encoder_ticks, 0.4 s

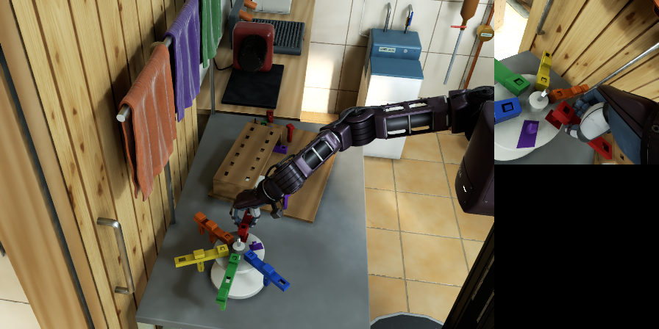R joints 75 3 -85 61 38 -72 71, 634 56 141, 2 -2 -100, 99 -11 3, 16, tips 13 24 104, 20 53 105, 7 53 105, -9 35 47, -18 35 43. Torso joints 750. Base. Camera 513 935 1093, 10 -76 -65, -99 -15 2
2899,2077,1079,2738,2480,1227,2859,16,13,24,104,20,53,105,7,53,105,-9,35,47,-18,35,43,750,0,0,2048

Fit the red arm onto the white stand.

2890,2074,1076,2731,2473,1236,2862,1,16,53,92,18,39,100,4,38,98,-9,35,47,-18,35,43,750,0,0,2048
